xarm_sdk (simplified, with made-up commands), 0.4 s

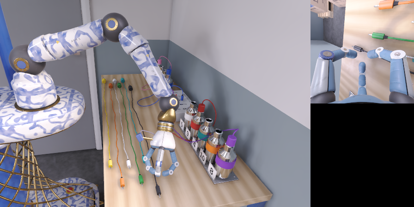R 475 -344 34, -27 -57 -78, 33 70 -63, 28, tips 0 -22 133, 19 11 132, -19 11 132. Base. Camera 317 -792 559, 25 85 -47, 97 -25 6
arm.set_servo_cartesian([474.8, -344.5, 34.4, -140.9, -0.1, 155.0])
arm.set_gripper_position(167)
arm.move_thumb(0.0, -22.1, 132.9)
arm.move_index(19.0, 10.7, 132.5)
arm.move_middle(-19.0, 11.0, 132.5)
base.move(0.0, 0.0, 0.0)

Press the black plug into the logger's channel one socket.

arm.set_servo_cartesian([468.8, -360.7, 21.7, -141.2, -0.3, 160.0])
arm.set_gripper_position(169)
arm.move_thumb(0.0, -22.0, 132.9)
arm.move_index(19.3, 10.8, 132.6)
arm.move_middle(-19.5, 10.7, 132.5)
base.move(0.0, 0.2, 0.0)
